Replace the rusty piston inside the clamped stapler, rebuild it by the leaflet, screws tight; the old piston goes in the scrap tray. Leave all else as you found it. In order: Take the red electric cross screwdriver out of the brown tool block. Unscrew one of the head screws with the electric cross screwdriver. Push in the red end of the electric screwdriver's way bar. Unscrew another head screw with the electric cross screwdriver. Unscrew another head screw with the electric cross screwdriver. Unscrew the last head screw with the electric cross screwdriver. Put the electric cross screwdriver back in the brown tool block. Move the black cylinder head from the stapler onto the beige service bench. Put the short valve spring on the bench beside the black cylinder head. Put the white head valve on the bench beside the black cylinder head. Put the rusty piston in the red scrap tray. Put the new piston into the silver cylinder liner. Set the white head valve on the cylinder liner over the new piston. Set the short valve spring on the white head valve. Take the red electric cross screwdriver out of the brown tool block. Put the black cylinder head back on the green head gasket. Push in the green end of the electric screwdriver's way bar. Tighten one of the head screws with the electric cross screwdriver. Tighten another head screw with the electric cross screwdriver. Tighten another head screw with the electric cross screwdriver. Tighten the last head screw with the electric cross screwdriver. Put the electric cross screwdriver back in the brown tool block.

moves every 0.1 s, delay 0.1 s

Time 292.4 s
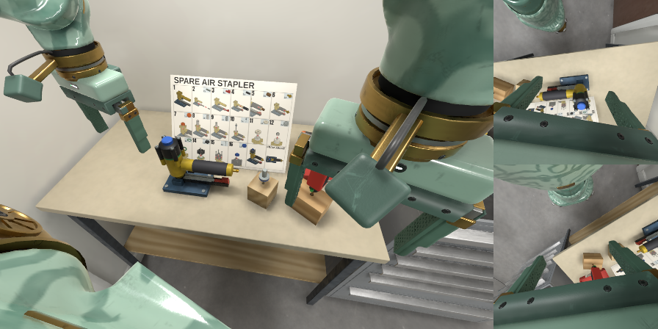C546 R528556279500600499412500548110e597510259 L441565328500600501412500548110e392488280

hold
L494503496
L486508492
L478514489
L472519490
L469521489
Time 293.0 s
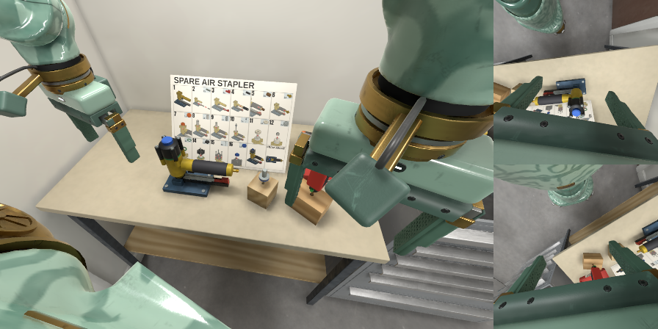C546 R528556279500600499412500548110e597510259 L434569325500600501412500548110e388491275

L468521487
L468522489
R500499499 L468523494
L470526499
L475529503
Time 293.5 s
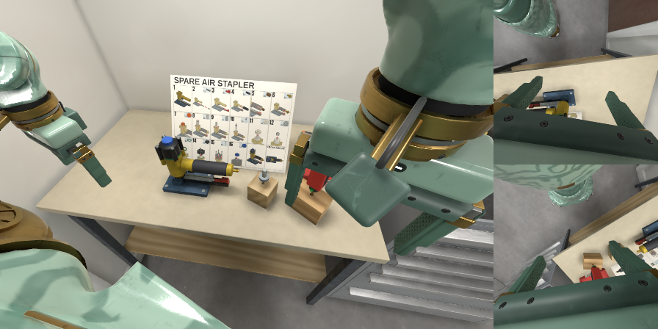C546 R528555279500600499412500548110e597510259 L417582321500600500412500548110e382497265

L488532506e492517513
L504533507e493519524
L519528508e496519531
L530520509
L536509507
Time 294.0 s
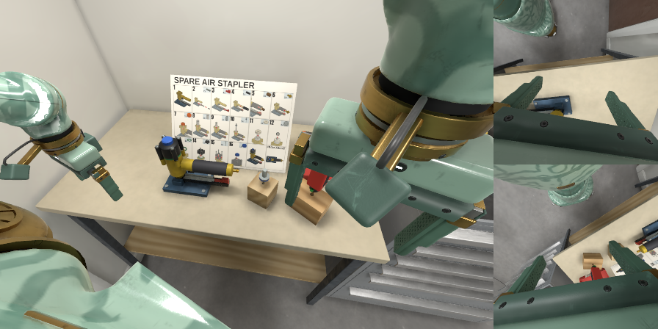C546 R528555279500600499412501548110e597510259 L417598324500600500412500548110e378506273

L538498501
L539492499
L539490502
L539494504
L540499504e506548536
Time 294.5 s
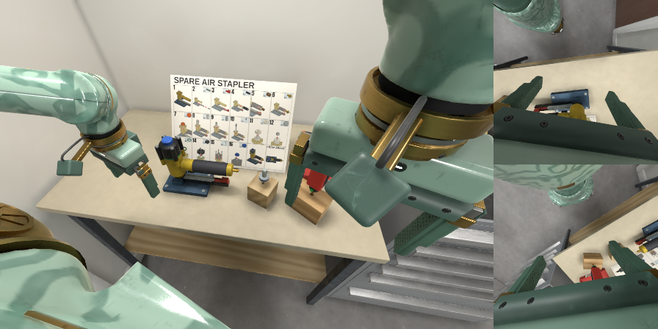C546 R528555279500600499412501548110e597510259 L438596326499600501412499548110e380515290

L539500507e509573537
L537498512
L535494515
L535489516
L532480515501500500500
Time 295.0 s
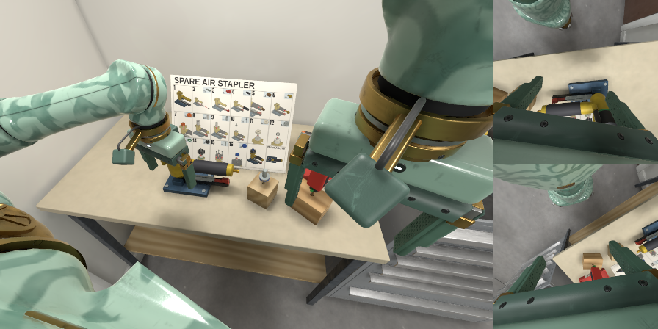C546 R528556279500600499412501548110e597510259 L458595332500600500412500548110e389553308

L526473515
L516472516e520484521
L508476517e511481514
L503484512e505487507
L501493505
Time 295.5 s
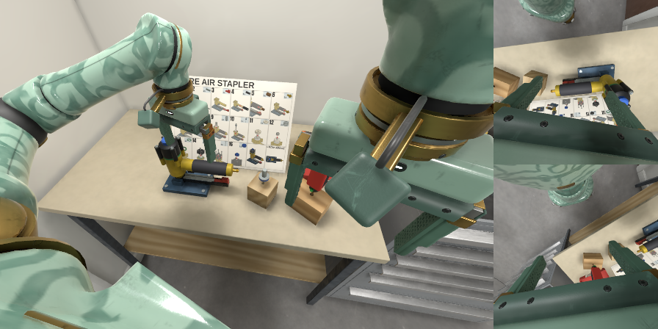C546 R528555279500600499412501548110e597510259 L468582340500600500412500548110e402552321

L500498501
hold
hold
B500500503
B501501511
B503502522
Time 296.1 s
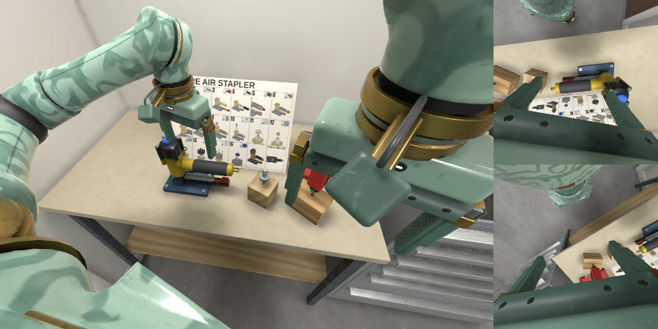C546 R528555279500600499412500548110e597510259 L468582341500600500412500548110e403551322

B504503533
B505503543
B506504552
B507505560
B508505567
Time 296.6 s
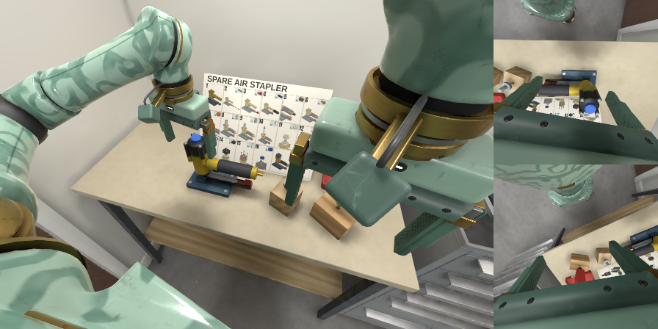C546 R528555279500600499412500548110e598510257 L468581341500600501412500548110e405551323

B509506573
B509506578
B509507580
B509507581
B509507580
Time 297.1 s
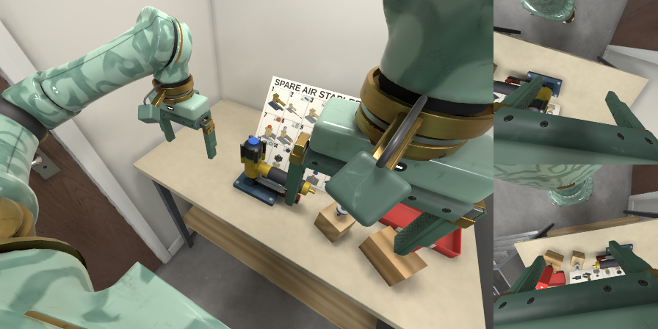C546 R528555279500600499412500548110e598510255 L468582341500600500412500548110e406551324

B509506578
B509506573
B508505568
B507505562
B506504555
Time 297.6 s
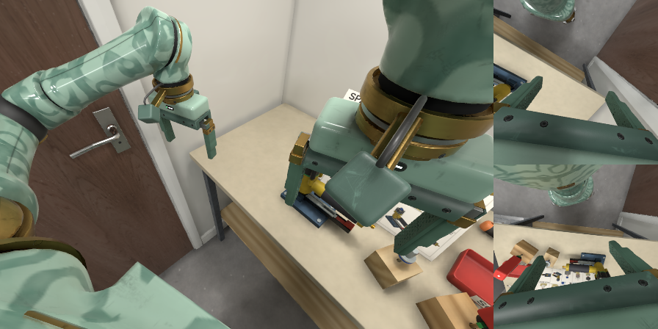C546 R528555279500600499412501548110e597510259 L468582341500600500412500548110e403551321

B505504546
B504503535
B503502525
B502501514
hold
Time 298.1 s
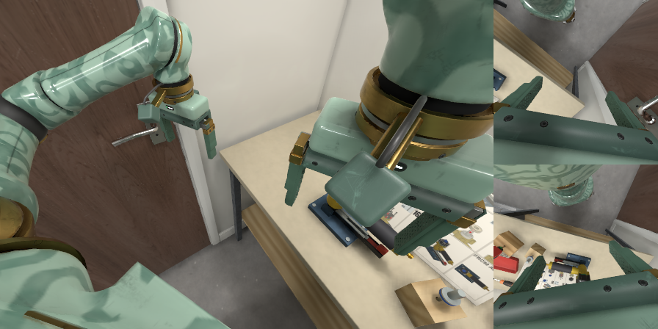C546 R528555279500600499412501548110e597510258 L468582341500600500412500548110e403551322

hold
hold
hold
hold
R509502495500504500460
R521505490500508500460
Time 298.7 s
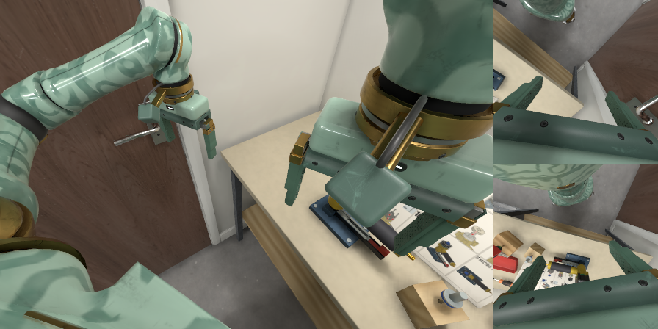C546 R528555279500600499412501548110e597510259 L468582341500600500412500548110e403551322

R533508484500513500461
R541510480500516500500
R545512478500518500500
R546512477499518500500
R546511477499519500500
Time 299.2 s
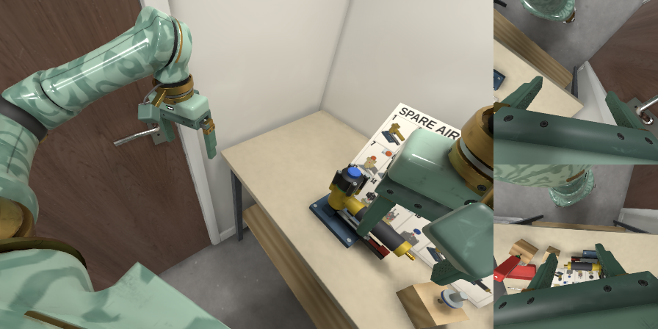C546 R546560271500600500426500568066e613515246 L468582341500600500412500548110e403551322

R547512477499519499500
R547512477499518499500
R546511478500518499500
R546511478500519499500
R546512478500519500500
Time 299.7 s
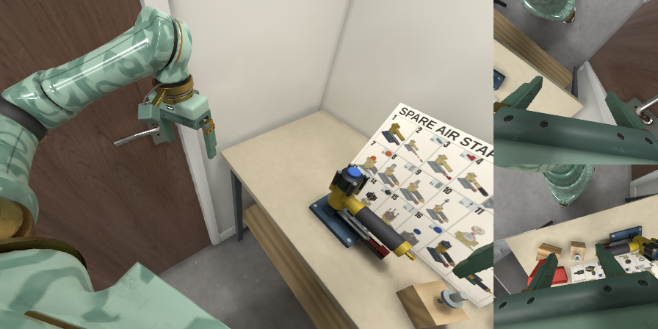C546 R568566260499600499450501587066e629523218 L468582341500600500412500548110e403551322

R546512477499518500500
R547512477499518499500
R547512478499519499500
R546512478500519499500
R544513479500517499500
